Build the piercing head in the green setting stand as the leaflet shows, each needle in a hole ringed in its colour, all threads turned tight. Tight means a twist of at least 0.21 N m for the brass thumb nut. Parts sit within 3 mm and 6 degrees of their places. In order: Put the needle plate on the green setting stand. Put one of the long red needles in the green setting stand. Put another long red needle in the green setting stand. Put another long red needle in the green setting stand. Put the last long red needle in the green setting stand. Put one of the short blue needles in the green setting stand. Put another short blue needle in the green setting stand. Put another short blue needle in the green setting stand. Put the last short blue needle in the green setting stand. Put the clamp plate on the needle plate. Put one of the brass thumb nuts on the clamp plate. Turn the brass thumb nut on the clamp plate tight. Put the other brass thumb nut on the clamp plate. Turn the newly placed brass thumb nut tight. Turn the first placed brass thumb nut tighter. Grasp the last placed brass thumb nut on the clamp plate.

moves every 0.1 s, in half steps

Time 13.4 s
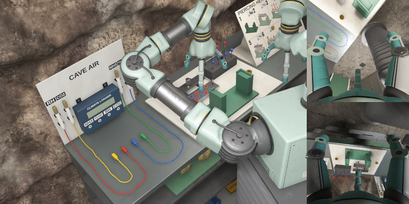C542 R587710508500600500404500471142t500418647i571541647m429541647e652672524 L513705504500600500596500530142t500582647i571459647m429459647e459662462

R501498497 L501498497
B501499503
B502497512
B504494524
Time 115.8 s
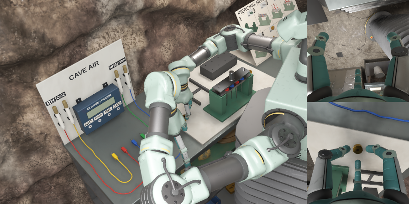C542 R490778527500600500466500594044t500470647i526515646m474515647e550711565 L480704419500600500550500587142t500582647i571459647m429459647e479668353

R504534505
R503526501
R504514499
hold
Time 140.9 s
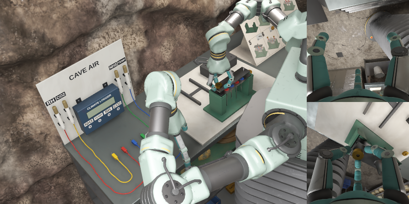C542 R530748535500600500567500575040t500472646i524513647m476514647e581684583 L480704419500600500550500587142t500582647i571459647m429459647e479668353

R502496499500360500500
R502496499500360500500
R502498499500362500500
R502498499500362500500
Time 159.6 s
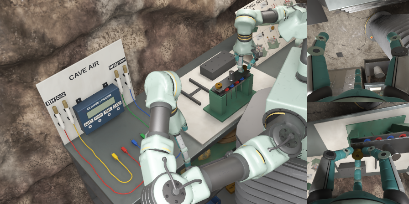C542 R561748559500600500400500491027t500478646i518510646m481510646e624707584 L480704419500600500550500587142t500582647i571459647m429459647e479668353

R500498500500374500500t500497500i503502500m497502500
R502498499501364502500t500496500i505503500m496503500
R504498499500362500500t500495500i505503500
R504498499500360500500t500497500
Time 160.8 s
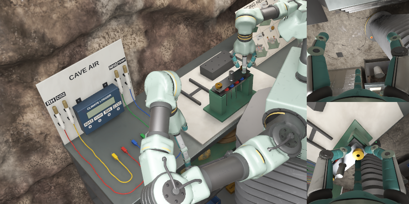C542 R561748560500600500584500446039t500473646i523514646m476514646e626699585 L480704420500600500550500587142t500582647i571459647m429459647e479668353

R501498497502362499500
R501498497500362500500
R501498497500360500500
R502498499500362500500
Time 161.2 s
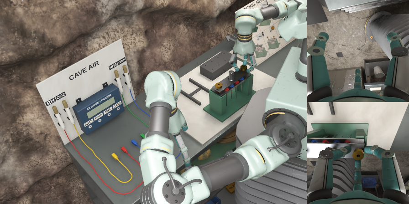C542 R561748559500600500597500526039t500473646i523514646m476514646e626697585 L480704420500600500550500587142t500582647i571459647m429459647e479668353

R502496499500362500500
R504496499500362500500
R502498499500360500500
R502498499500360500500
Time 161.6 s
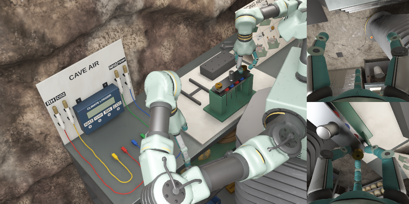C542 R561748559500600500546500589039t500473646i523514646m476514646e626696585 L480704420500600500550500587142t500582647i571459647m429459647e479668353

R501498497500360500500
R501496497500362500500
R502498499500362500500
R502498499500362500500
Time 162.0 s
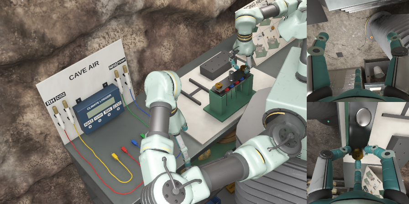C542 R561748559500600500465500594039t500473646i523514646m476514646e626694585 L480704420500600500550500587142t500582647i571459647m429459647e479668353

R502498499500362500500e499486503
R501498497500368500500
R501496497501406502500
hold
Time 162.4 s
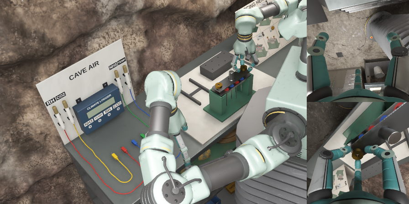C542 R561748559500600500413500549039t500473646i523514646m476514646e626692585 L480704420500600500550500587142t500582647i571459647m429459647e478668353

R502498499
hold
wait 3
R502498499500504500500t500508500i494496500m506496500
R504498499500508500500t500512500i491494500m509495500
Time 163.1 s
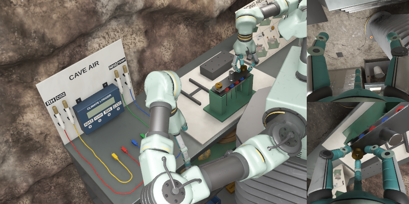C542 R561748560499600500412499547037t500474647i523513646m477513646e627692585 L480704420500600500550500587142t500582647i571459647m429459647e478668353

R504498499500514500500t500512500i490494500m509495500
R501498497500526500500t500499500i490494500m510494500
R499498498500560500500t500504498i496498498m503498498
R499500498500598500500t500511494i488493492m510493493
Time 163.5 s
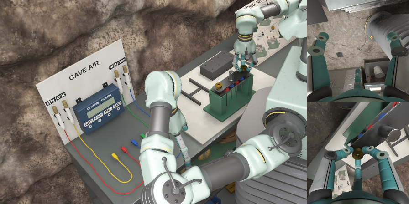C542 R561748559499600500420499561025t500478648i517509648m483510648e627693585 L480704420500600500550500587142t500582647i571459647m429459647e478668353

R502500499500626500500t500519491i482491488m517489488
R502498499500634500500t500519491i480491488m519488488
R502496499500638500500i481491489m518488489
R502496499500638500500t500517492
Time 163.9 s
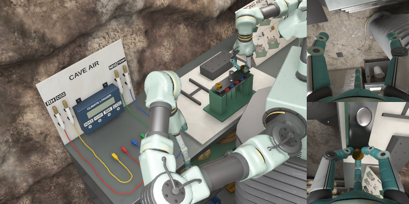C542 R561748559500600500485500599023t500480646i517509646m483510646e626694585 L480704420500600500550500587142t500582647i571459647m429459647e478668353

R502496499500638500500t500515493i484492491m515489491
R502496499500638500500t500512495i487494494m512491494
R502496499500638500500t500514494i485493492m514490492
R502496499501638502500t500512494i486494493m512491493
